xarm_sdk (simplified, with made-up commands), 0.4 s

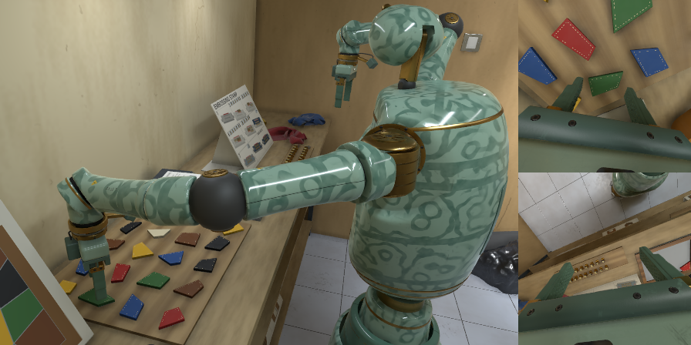R 307 -362 311, 0 0 -100, 0 100 0, 110. L 580 482 51, 1 1 -100, -83 55 0, 69. Base. Camera 31 909 585, 38 -83 -40, -90 -43 4
right.set_servo_cartesian([307.2, -362.5, 310.7, 180.0, 0.0, -180.0])
right.set_gripper_position(850)
left.set_servo_cartesian([579.7, 482.1, 51.2, 180.0, 0.6, -123.4])
left.set_gripper_position(537)
base.move(0.0, 0.0, 0.0)

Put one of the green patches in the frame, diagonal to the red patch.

right.set_servo_cartesian([307.1, -362.5, 310.6, 180.0, 0.0, -180.0])
left.set_servo_cartesian([580.9, 480.7, 32.7, 180.0, 0.6, -122.7])
